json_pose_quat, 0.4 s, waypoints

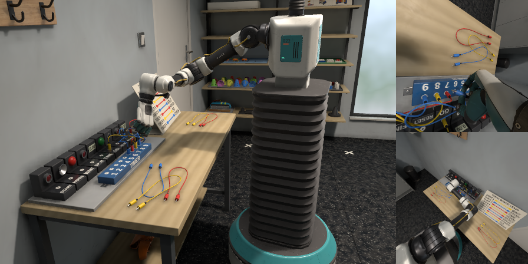R 418 -570 851, 7 -62 -78, 52 69 -50, 0, tips 18 35 105, 19 56 107, 7 45 62, -10 43 56, -22 42 51. Base. Camera 1466 199 1307, -85 -39 -34, -41 91 -3
{"arm": {"position": [0.418, -0.570, 0.851], "rotation": [0.123, 0.245, 0.911, -0.307], "gripper": 0.000, "thumb": [0.018, 0.035, 0.105], "index": [0.019, 0.056, 0.107], "middle": [0.007, 0.045, 0.062], "ring": [-0.010, 0.043, 0.056], "little": [-0.022, 0.042, 0.051]}, "base": [0.000, 0.000, 0.000]}

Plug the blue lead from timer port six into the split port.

{"arm": {"position": [0.481, -0.562, 0.859], "rotation": [0.246, 0.291, 0.878, -0.292], "thumb": [0.020, 0.053, 0.095], "index": [0.023, 0.040, 0.096], "little": [-0.021, 0.041, 0.051]}}
